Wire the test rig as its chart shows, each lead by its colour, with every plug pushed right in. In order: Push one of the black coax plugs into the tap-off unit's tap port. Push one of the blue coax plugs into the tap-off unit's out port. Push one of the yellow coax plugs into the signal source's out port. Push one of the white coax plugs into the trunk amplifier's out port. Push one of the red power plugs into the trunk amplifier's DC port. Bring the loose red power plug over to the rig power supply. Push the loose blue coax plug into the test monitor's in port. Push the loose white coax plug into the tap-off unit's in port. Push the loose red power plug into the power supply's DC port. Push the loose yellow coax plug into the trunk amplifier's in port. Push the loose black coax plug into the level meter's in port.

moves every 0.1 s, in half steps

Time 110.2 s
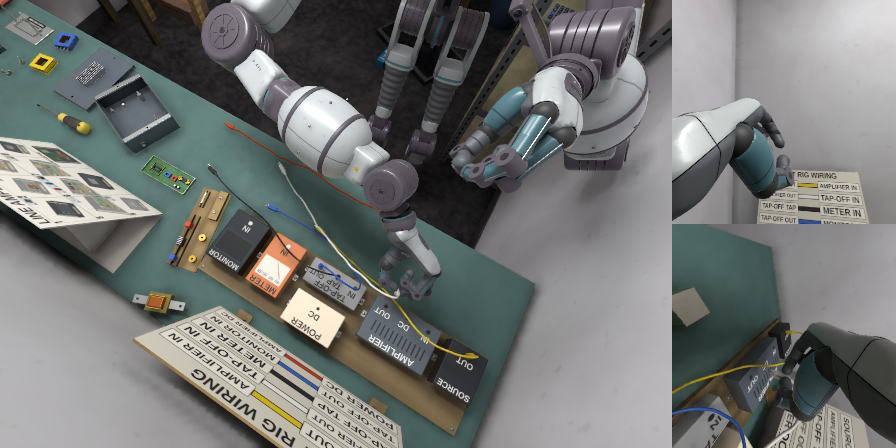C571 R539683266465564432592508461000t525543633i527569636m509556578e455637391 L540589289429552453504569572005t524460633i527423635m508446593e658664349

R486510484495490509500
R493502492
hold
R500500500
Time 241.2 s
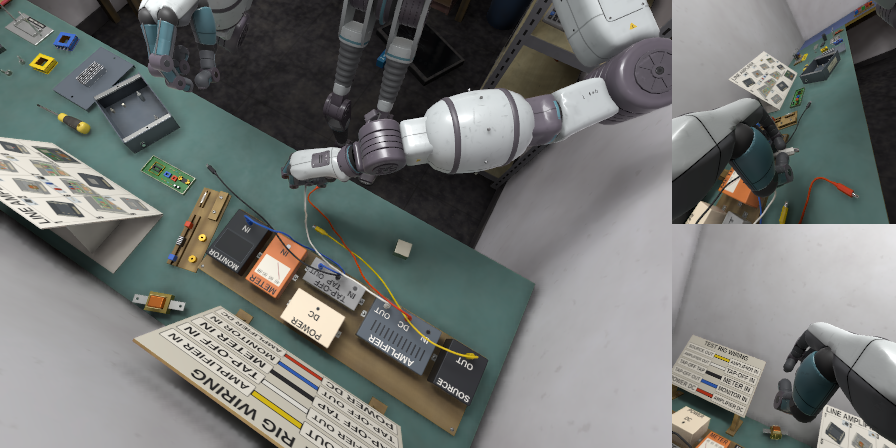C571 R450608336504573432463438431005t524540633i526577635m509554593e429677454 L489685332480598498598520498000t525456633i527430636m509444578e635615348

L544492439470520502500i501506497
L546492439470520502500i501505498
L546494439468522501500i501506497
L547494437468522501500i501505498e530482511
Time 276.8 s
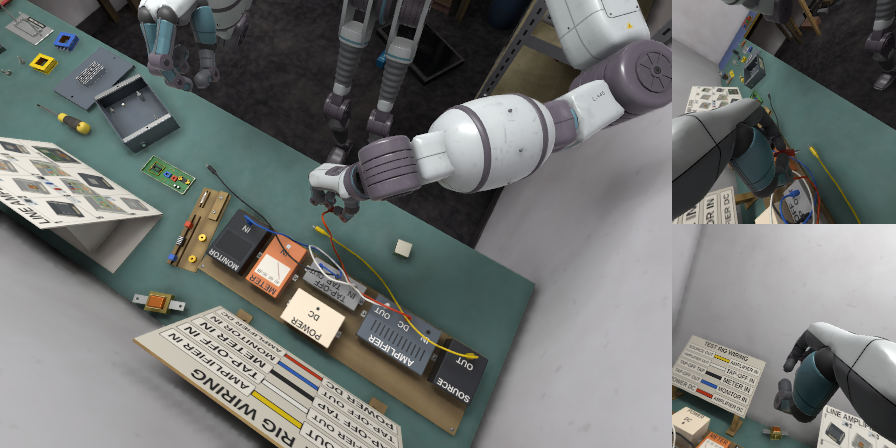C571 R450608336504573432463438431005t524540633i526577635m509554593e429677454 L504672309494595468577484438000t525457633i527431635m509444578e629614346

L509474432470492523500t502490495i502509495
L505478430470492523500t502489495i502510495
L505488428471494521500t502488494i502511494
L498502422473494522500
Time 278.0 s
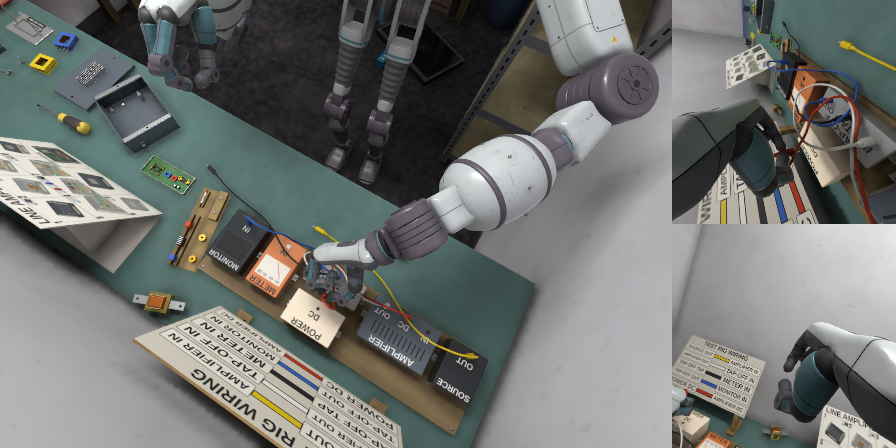C571 R450608336504573432463438431005t524540633i526577635m509554593e429677454 L499678263472563428589489455000t525456633i528431635m509444578e630625350

L490524485
L495514493497500501500t501489495i500511494
Lt500493497i498507497
Lt500494497i498506497
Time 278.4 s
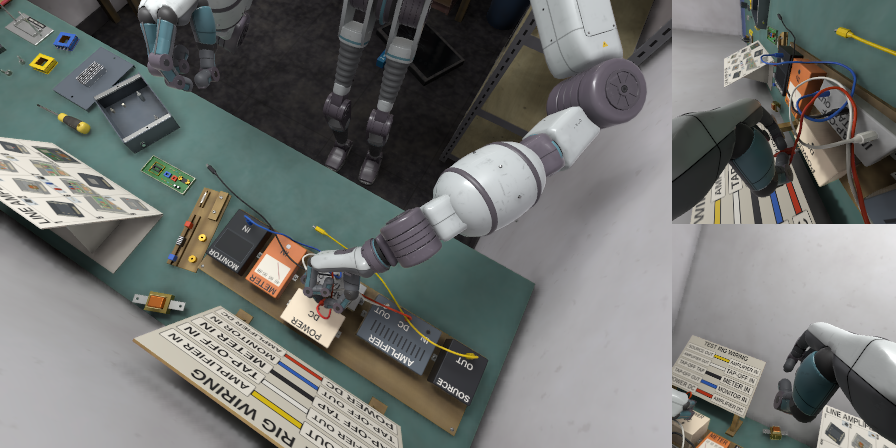C571 R450608336504573432463438431005t524540633i526577635m509554593e429677454 L497682261471562427589489455000t525456633i528431636m509444578e627627350

hold
hold
L496510498503492499500
L495520497505486498500
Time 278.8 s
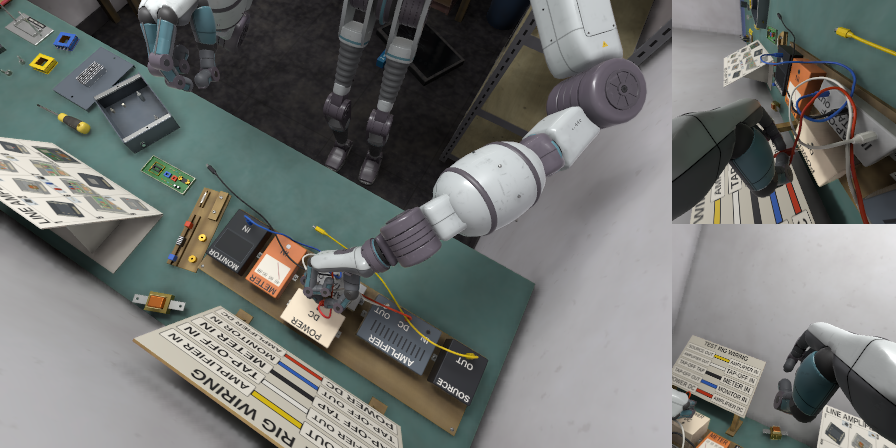C571 R450608336504573432463438431005t524540633i526577635m509554593e429677454 L498682261472562427590489457000t524456633i527431636m509444578e627627350

L490530497506480497500
L488534496507478495500
L487530495506484497500i501507496
L492518494i501507497
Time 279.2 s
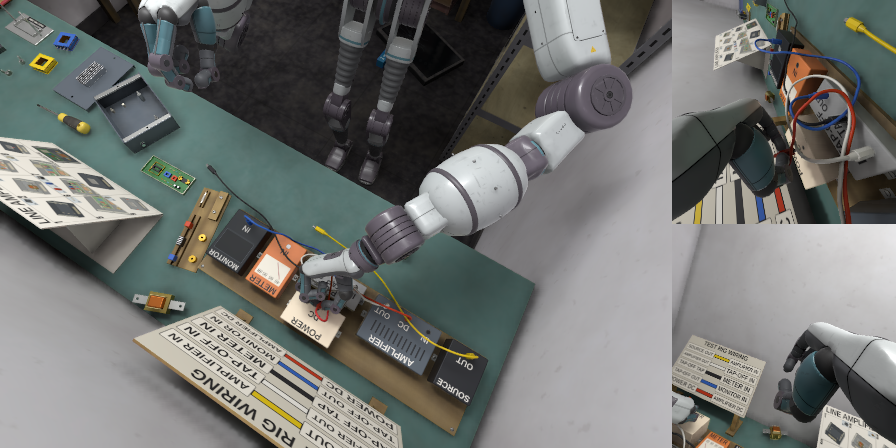C571 R450608336504573432463438431005t524540633i526577635m509554593e429677454 L496689260484566427594488468000t524456633i527431636m509444578e622630349

L497508496
hold
hold
hold
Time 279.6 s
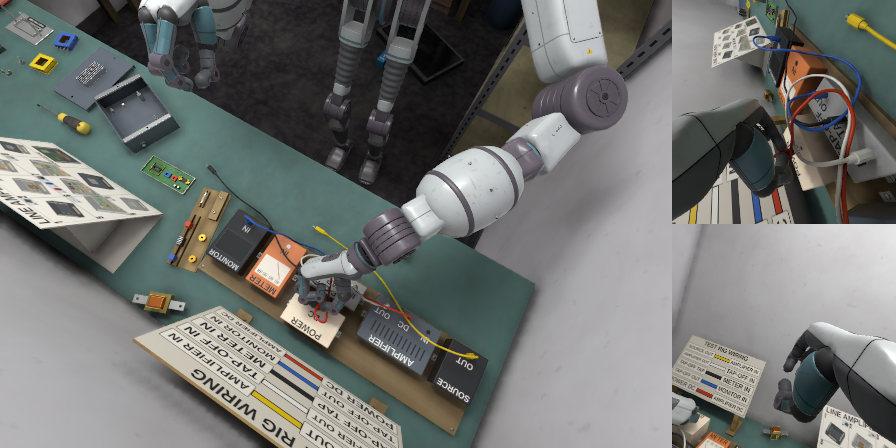C571 R450608336504573432463438431005t524540633i526577635m509554593e429677454 L495689260484566427594488469000t524456633i527431636m509444578e622630349

hold
L497506501e496496498
L496510500
L493510496
L492510494
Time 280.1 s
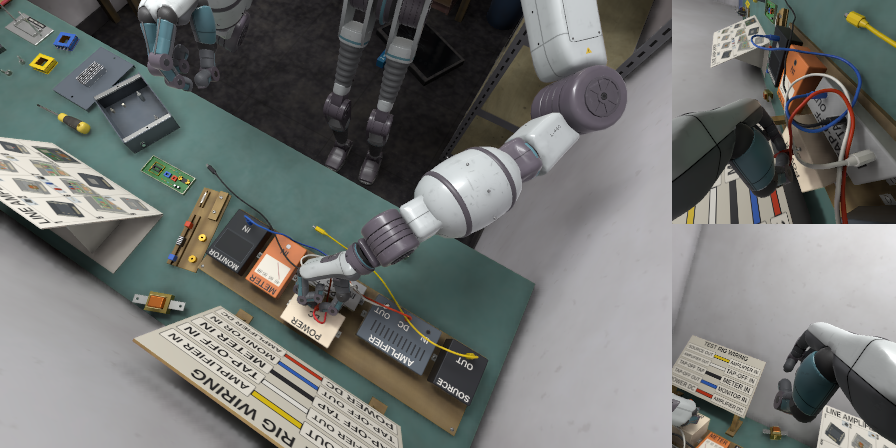C571 R450608336504573432463438431005t524540633i526577635m509554593e429677454 L495691260484566427594488469000t524456633i527431636m509444578e621630349

L490508493
L492506494497500501500
L494506494495500504500
L497506496494500508500
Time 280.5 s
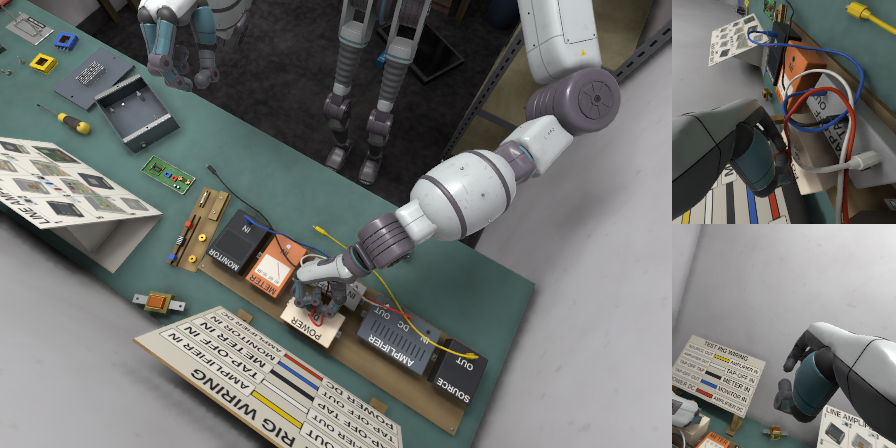C571 R450608336504573432463438431005t524540633i526577635m509554593e429677454 L493692258483565426594489469000t524456633i527431636m509444578e619631349

L501504498489500512500
L502504501484500517500
L505506503481500519500t501492497i502508496
L506508506479500523500t501491496i502509495
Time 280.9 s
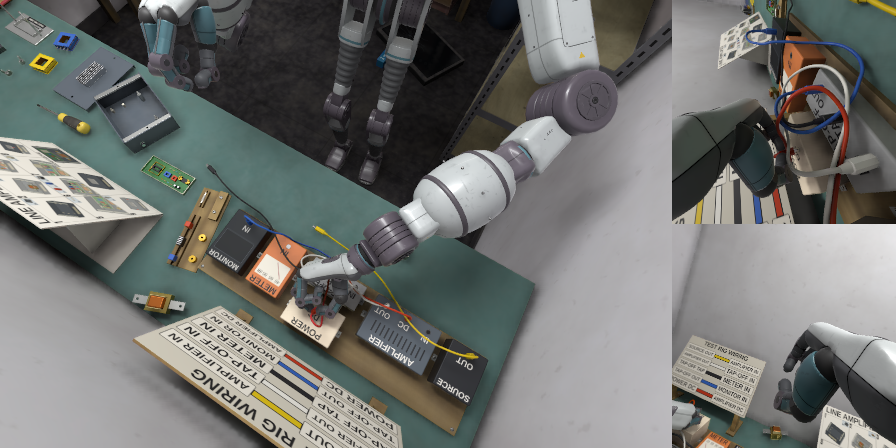C571 R450608336504573432463438431005t524540633i526577635m509554593e429677454 L493692258477556420595496470000t524456633i527431636m509444578e622636352

L508508506478500524500t502490496i502510495
L508508506479500523500t502489495i502511494
L508508506480500521500t502487494i502512493
L508508506482500517500i502513493
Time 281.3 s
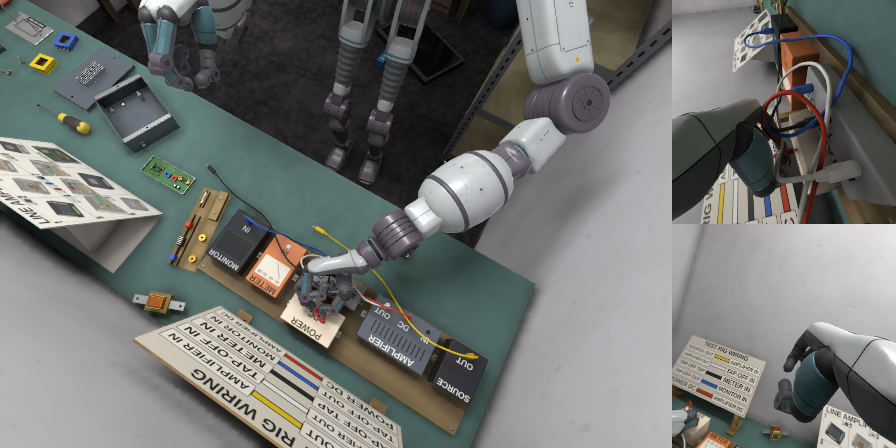C571 R450608336504573432463438431005t524540633i526577635m509554593e429677454 L494692259470540414595507470000t523456633i528431636m509444578e626643359

L508510506485500515500
L506508506490500510500
L504508502500500500500
L502506501512500490500
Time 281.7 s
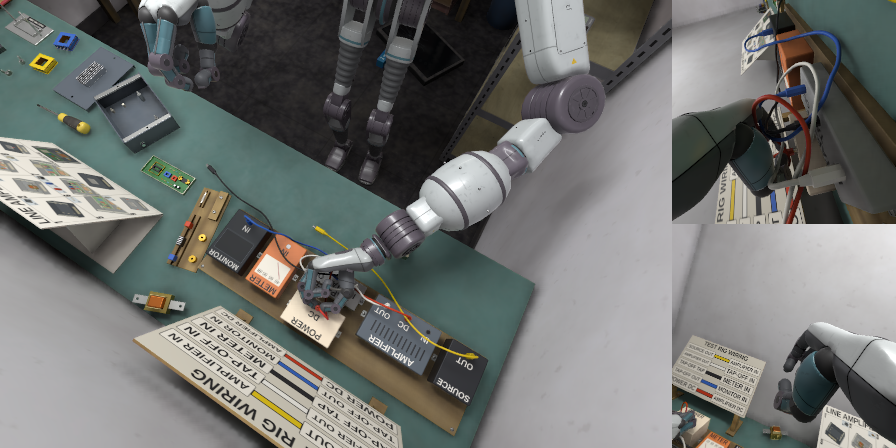C571 R450608336504573432463438431005t524540633i526577635m509554593e429677454 L495693260467533412594511469000t523456633i527431636m509444578e628646361

L500504500519500485500
L500504500519500485500
L500504500513500489500
hold
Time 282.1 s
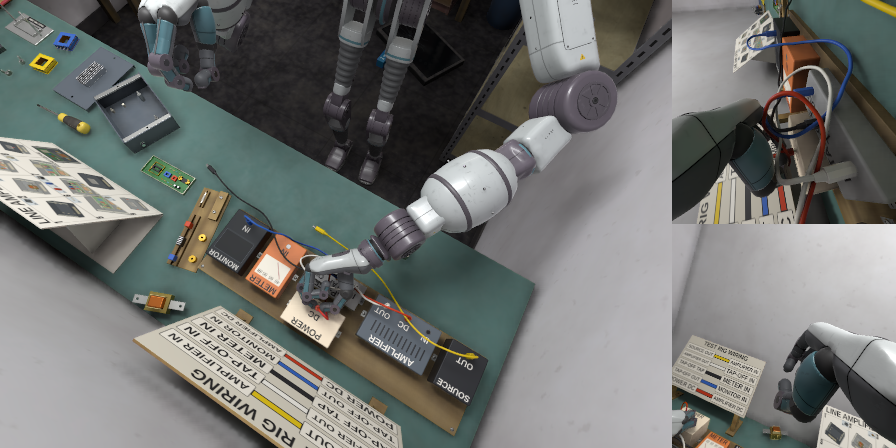C571 R450608336504573432463438431005t524540633i526577635m509554593e429677454 L495693260471546416595506470000t523456633i527431636m509444578e627640357

hold
L502510501t503485493i503515491
L502514501t503484492i503516490
L502518501
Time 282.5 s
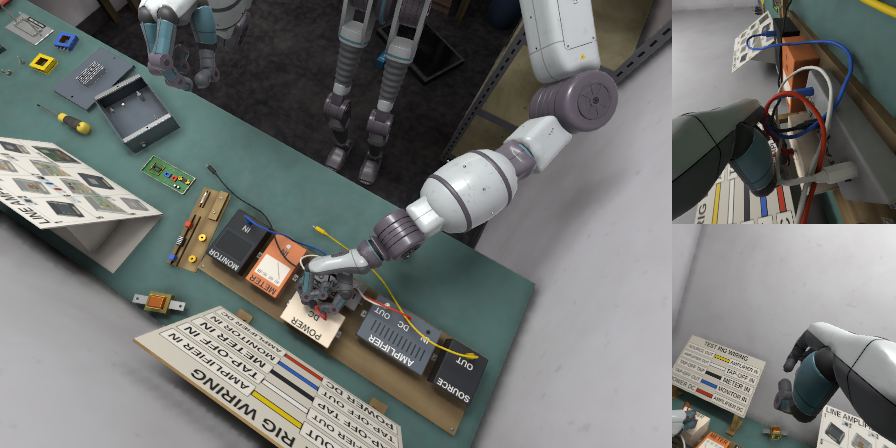C571 R450608336504573432463438431005t524540633i526577635m509554593e429677454 L494693260471546416595506470000t522455633i530431637m509444578e627640356

L504520502i501517490
L504522500
L504524500
hold
